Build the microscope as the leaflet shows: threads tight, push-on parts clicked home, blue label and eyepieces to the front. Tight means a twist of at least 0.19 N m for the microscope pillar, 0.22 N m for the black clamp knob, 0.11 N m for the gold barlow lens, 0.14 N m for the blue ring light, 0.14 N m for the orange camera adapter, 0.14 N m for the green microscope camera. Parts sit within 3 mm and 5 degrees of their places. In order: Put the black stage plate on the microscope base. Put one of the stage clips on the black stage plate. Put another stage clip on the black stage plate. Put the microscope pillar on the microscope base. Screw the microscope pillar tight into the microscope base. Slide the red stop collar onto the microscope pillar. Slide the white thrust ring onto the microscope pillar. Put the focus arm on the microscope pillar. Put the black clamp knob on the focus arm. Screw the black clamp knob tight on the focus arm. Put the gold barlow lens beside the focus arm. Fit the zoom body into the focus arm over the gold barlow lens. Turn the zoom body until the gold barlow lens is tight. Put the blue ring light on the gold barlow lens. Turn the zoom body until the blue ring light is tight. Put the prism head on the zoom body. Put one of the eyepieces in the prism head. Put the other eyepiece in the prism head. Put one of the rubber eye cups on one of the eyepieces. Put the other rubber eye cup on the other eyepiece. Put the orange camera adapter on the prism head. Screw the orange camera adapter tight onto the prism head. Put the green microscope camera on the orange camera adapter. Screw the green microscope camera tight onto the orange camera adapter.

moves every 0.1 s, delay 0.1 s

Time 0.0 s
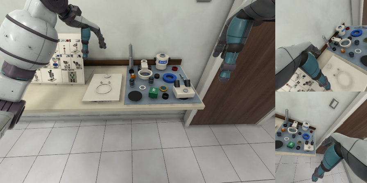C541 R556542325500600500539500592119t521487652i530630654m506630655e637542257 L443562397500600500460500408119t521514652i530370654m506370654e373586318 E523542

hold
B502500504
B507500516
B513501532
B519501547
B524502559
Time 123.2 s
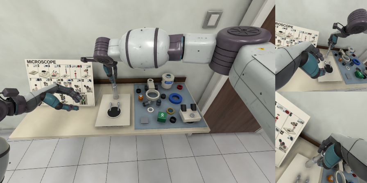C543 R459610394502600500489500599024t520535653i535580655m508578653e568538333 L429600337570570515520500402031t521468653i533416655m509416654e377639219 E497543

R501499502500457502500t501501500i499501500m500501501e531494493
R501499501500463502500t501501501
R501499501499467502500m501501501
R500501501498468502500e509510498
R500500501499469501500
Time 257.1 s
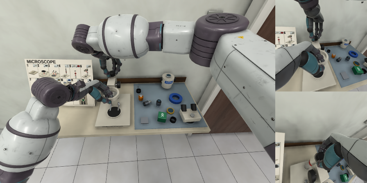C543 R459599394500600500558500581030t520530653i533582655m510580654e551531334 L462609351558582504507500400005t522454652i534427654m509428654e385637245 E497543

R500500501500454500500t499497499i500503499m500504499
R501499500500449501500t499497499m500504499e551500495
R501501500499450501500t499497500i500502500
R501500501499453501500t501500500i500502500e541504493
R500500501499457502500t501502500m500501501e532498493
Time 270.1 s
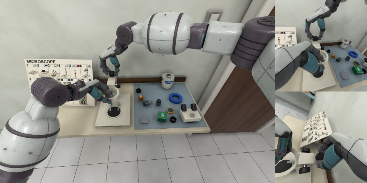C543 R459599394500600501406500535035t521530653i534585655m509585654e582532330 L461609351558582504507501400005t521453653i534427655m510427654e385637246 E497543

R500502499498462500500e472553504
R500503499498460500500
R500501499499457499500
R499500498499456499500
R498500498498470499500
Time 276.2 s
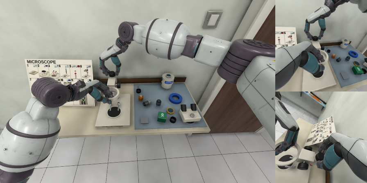C543 R459599394500600501401500512035t520529653i534585654m508584654e578549331 L461609351557582504507501400005t521453653i534427655m509427655e385637245 E497543

R499500499499456499500m500501500
R498501498499461500500t501501501m500501501
R499500498499477500500
R500499499499492499500
hold
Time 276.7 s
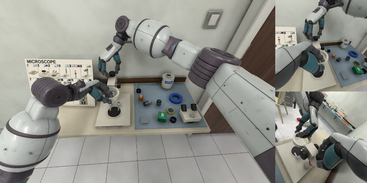C543 R459600394499600501414499449035t521530653i534585654m509586655e558554334 L462609351558582504507500400005t521453653i534427655m509427655e385637245 E497543

hold
hold
Rt501502500m500498500
R500500500500502500500t501505500i500496500m500495500e502497501
R500500500500504500500t500506500m500494500e506497500
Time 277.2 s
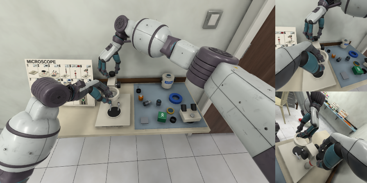C543 R459600394500600500415500448034t521531653i534585654m509585655e557553334 L462609351557582504507501400005t521453653i534427655m509427655e385637245 E497543

R500500500500505500500t500501500i500495500m500494500
R500501500500511500500t500502499i499500500m500499499
R500501500500519500500t502513497i499495499m500495498
R501500500500530500500t503525493i498491497m499491496e537498496
R500500500500538501500t505533489i498485495m499487494e544488495
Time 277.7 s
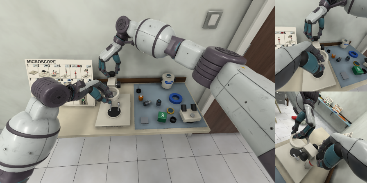C543 R459600394501600500407501464028t520533653i534582655m509580654e563553333 L462609351558582504507501400005t521453653i534427655m509427655e385637245 E497543

R500500500501540501500
R500499500501537501500t504531490m500487495
R499499501501533501500e523481495
R499499500501522501500
R499499500501509501500
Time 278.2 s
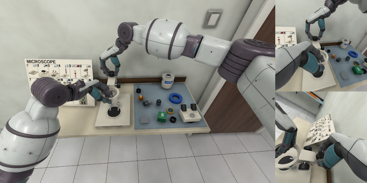C543 R459600394501600500405501531025t521535653i534581654m509579654e581545331 L461609351558582504507501400005t521453653i534427655m509427655e385637245 E497543

R499499501500502501500
hold
hold
R499499500500506500500
R499499500500513500500
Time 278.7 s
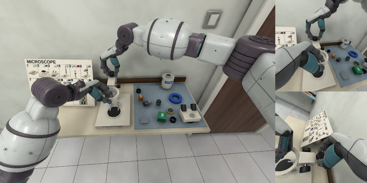C543 R459600394500600500408500539025t521535653i534581654m509579654e582544331 L461609351557582504507501400005t521453653i534427655m509427655e385637245 E497543

R499500500501521500500e504494499
R499500500501529500500e500509500
R499500500500534500500e495517501
R499500500500537500500
R498500500501532500500
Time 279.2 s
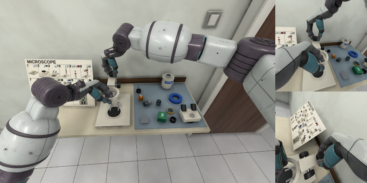C543 R459600394500600499432500574025t520535653i534581654m509579654e583545330 L461609351557582504507501400005t521453653i534427655m509427655e385637245 E497543

R498500500501518499500
hold
Rt507531490
hold
hold
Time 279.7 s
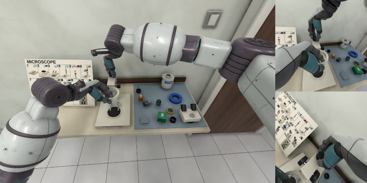C543 R459600394500600500457500590025t519535653i534581654m509579654e580545331 L461609351557582504507501400005t521453653i534427655m509427655e385637245 E497543

R499500501500506500500
R499500500500514500500
R498500500500526499500e482495504
R498500500500536499500
R498500500501540499500e462496507
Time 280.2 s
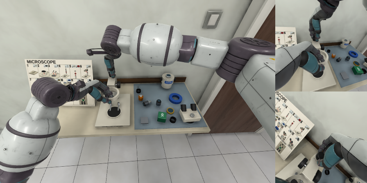C543 R459600394499600499477500597025t520535653i534581654m509579654e576545332 L461609351557582504507501400005t521453653i534427655m509427655e385637245 E497543

R498500499501539499500
R498499499500525499500
R498500500500510499500t508531490m499487495
hold
hold
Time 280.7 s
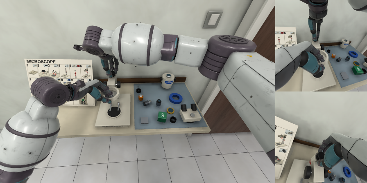C543 R459600394499600500528500596025t518535653i534581654m509580654e563544334 L461609351557582504507501400005t521453653i534427655m509427655e385637246 E497543

hold
R499499500499506499500t510531490
R499499500499514499500e483498501
R499500500500527499500
R499500500500536500500e459489502
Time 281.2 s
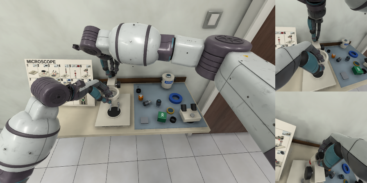C543 R459600394500600500537500593025t519535653i534581654m509580654e559544334 L461609351557582504507501400005t521453653i534427655m509427655e385637245 E497543

R498499500500527499500e470481500
R499499500500511499500e485484500
R500499500499503499500
Rt512530490i497485496m499485494
hold
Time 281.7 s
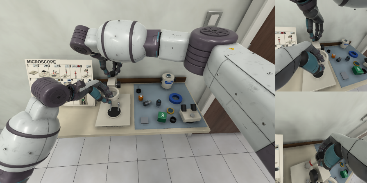C543 R459600394500600501567500574025t518536653i534581654m509580654e549539335 L461609351557582504507501400005t521453653i534427655m509427655e385637245 E497543

hold
R500499500500499500500t506516496i499492498m499492497
R500499500500496500500t499500500i501500500m500499500
R500499500500492501500m500501500
R500500501499485501500t500499500i500501500
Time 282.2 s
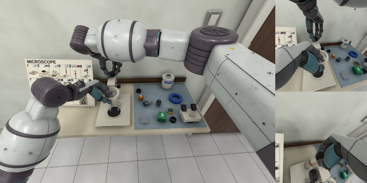C543 R459600394501600501564499576026t518534653i534582655m509581655e549539335 L461609351558582504507501400005t521453653i534427655m509427655e385637245 E497543

R500500501499470500500m500501500e531494499
R500500501500455500500i499501500m500501500
R500500501500448501500t500497500i500504500m501504500e552496495
R501501501499448501500t499497499i500502499 Lt500486494i499507497
R502500501499452501500e544503492
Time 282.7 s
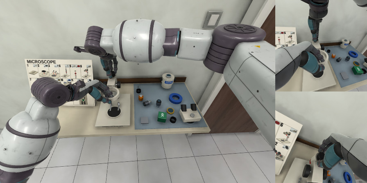C543 R458600394501600500507500600032t519531653i534584655m509584655e567537334 L461609351558582504507501400005t522453653i534427655m509427655e385637245 E497543

R501501501499455502500i500499500e534500493
R500500501500459502500t501500500
R500500500499463502500e517507496
R501500500499465502500
R501500501499466501500t501501500i500501500m499500500
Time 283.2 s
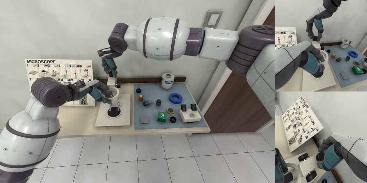C543 R458600394501600500433501574036t519529653i534584654m510586655e582537331 L461609351557582504507501400005t521453652i533427654m509427654e385637245 E497543

R501501501499467501500
R500501500499467501500e490519503
R500502500499472501500
R499501500499484501500
R499501500499494500500
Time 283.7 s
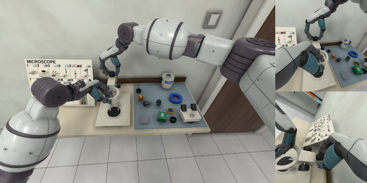C543 R459600394500600501403500523036t519530653i534585654m509586655e580546331 L462609351557582504507501400005t521453652i533427654m509428654e385637245 E497543

hold
R500500499
hold
Rt501500501
Rt502502501i499498501m500497500
R500500500500502500500t502505500i499496500m500494499
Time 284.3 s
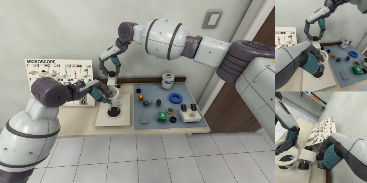C543 R459600394500600500402500518036t520530653i534585654m509586655e579547331 L461609351557582504507501400005t521453652i533427654m509428654e385637245 E497543

R500500500500503500500t501506500i499495500m500494500
R500500500500504500500t501501500i500494500m500495500
R500500500500507500500i500495500m500495500
R500500500500513500500t501506499i500498499m500499499e506489499
R500500500500520500500t502519495i499494497m500495497
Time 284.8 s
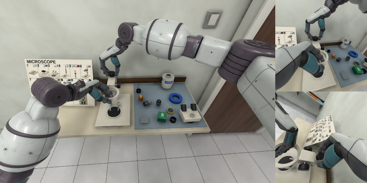C543 R459600394500600500403500525029t520530654i534580655m509579655e580546331 L461609351557582504507501400005t521453652i533427654m509428654e385637245 E497543

R500500500500528500500t504530491i498490496m499490495e508488498
R500500500500533500500t506533490i498486496m499487495e504506499
R500500501501535500500t509531490e499515500
R500500501501536500500m500486494
R499500500501526500500t514530491m500487495
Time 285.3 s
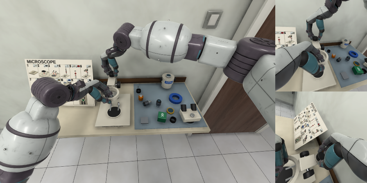C543 R459600394500600499428500569023t513535652i535578654m508578654e583546330 L461609351557582504507501400005t521453652i533427654m509427654e385637245 E497543

R499500500501512499500t516529491
R499500500500504499500
Rt518530491
Rt519530490
hold
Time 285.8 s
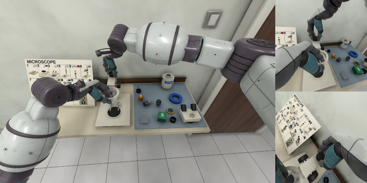C543 R459600394500600500446500584023t512535652i535578654m509579654e582545331 L461609351557582504507501400005t521453652i533427654m509427654e385637245 E497543

Rt516526492i497489496m499488495 Lt500486496i499506498m499507497
R499500501500500500500t507511498i498495498m500495498
R499500501500498500500t499500500i500501500m501500500
R499500500500493499500t500499500m500501500
R499500500500487499500i500501500m500501500e503500499
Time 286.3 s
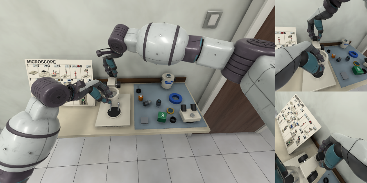C543 R459600394499600500444500583025t511533652i535578654m509579654e582546331 L461609351557582504507501400005t521453653i533427654m509427654e385637245 E497543

R500500500500478500500t501500500i500501500m500501500e505494499
R500500500499471500500t500499500i500502500m500503500
R500500500499467500500t502497500i500505500m500506500
R500500500499466501500t506497500i499506500m500506500
R500500501499466501500t508499500i499504500m500504500e489514502
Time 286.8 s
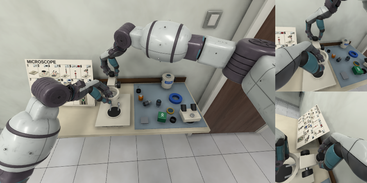C543 R459600394501600500414501551031t512531652i535582654m509583654e583546330 L461609351557582504507501400005t521453653i533427654m509427654e385637245 E497543

R500500500499475501500t506500501m500500501
R500500500499489500500t504501501
Rm500499500
R500500500500500500500
hold
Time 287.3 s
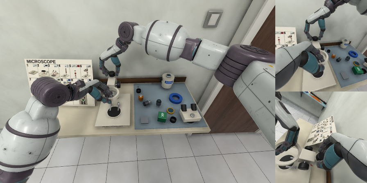C543 R459600394500600500402500519036t520530653i534586654m509586655e579550331 L462609351557582504507501400005t521453653i533427654m509427654e385637246 E497543

hold
R500500500500501500500t501502500
R500500500500502500500t501501500i499497500m500496500
R500500500500503500500i499496500m500495500
R500500500500505500500m500495500
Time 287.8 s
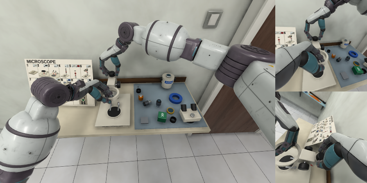C543 R459600394500600500402500520033t521530653i534584654m509583654e579550331 L461609351557582504507501400005t521453653i533427654m509427654e385637246 E497543

R500500500500512500500i500496500m500495500
R500500500500519500500m500498500
R500500500500526500500i500496500m500501500
R500501500500531500500t501507499i500499500m500497499e506502498
R500501500501535500500t502519496i499495498m499491497e499518499
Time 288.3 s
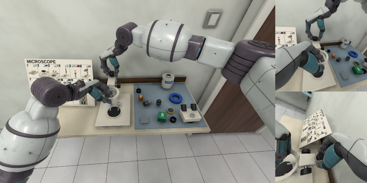C543 R459599394500600500414500551030t521530654i534580655m509581655e582547330 L461609351557582504507501400005t521453653i533427654m509427654e385637246 E497543

R500502500501537500500t503529491i498489496m499486494
R500501500501529500500t505531490i498487496m499485494
R500501500501515499500t508531490m499484494
R500500501
Rt512530491
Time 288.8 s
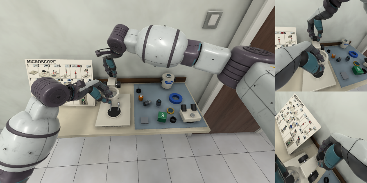C543 R459600394500600500446499584024t515534652i534577654m509580654e582551330 L461609351557582504507501400005t521453653i533427654m509427654e385637246 E497543

hold
hold
R500500501499507500500
R501500501499514500500t513530491
R501501501500525500500
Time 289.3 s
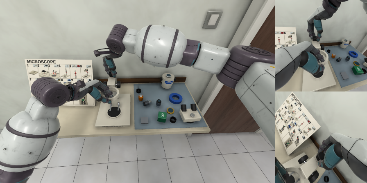C543 R459600394499600500451500587024t514534652i534577654m509579654e581551331 L461609351557582504507501400005t521453653i533427654m509427654e385637246 E497543

R501500500500532499500t516530491
R501500500500524499500
Rt518530490i497488496
hold
hold
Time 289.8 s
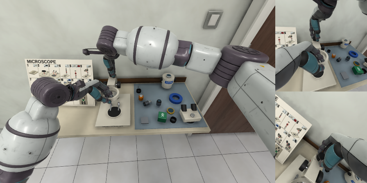C543 R459600394499600501482499598023t513534652i535577654m509580654e575551332 L461609351557582504507501400005t521453653i533427654m509427654e385637246 E497543

Rt520530490m499483493
hold
Rt515523494i497491497m499487495 Lt499490497i500504499m500506498
Rt505508499i499497499m499496499 Lt500497499i500502500m500502499
Rt499500500i500501500m499500500 Lt500501500i500499500m500499500
Rt499500500m500501500
